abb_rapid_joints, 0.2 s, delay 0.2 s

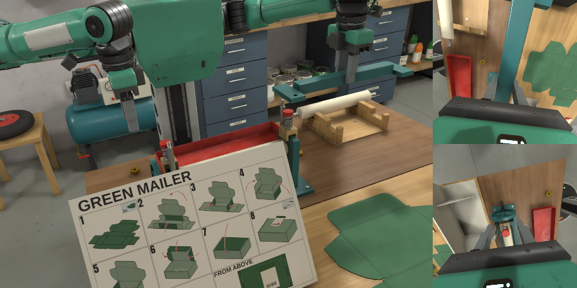R joints 106 43 -90 87 -79 100 -45, 642 -264 1083, 0 0 -100, -100 0 0, 54. L joints 106 41 -92 81 100 -100 130, 668 279 1082, 0 0 -100, 100 0 0, 32. Torso joints 580. Base. Camera 1369 -317 1420, -82 28 -51, 36 93 -8
T_ROB_R: MoveAbsJ [105.5,43.0,-90.4,87.1,-79.1,100.4,-45.1], vmax, fine, tool0;
T_ROB_R: g_MoveTo 53.6;
T_ROB_L: MoveAbsJ [105.6,41.4,-91.5,81.1,100.0,-100.3,130.4], vmax, fine, tool0;
T_ROB_L: g_MoveTo 31.8;
Set_torso [580.0];
Set_base [0.0,0.0,0.0];

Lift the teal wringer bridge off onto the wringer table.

T_ROB_R: MoveAbsJ [105.5,43.1,-90.4,87.2,-79.2,100.3,-45.1], vmax, fine, tool0;
T_ROB_L: MoveAbsJ [103.7,48.5,-92.2,78.8,97.0,-99.6,121.0], vmax, fine, tool0;
T_ROB_L: g_MoveTo 21.6;
Set_torso [581.0];
Set_base [0.0,0.2,0.0];
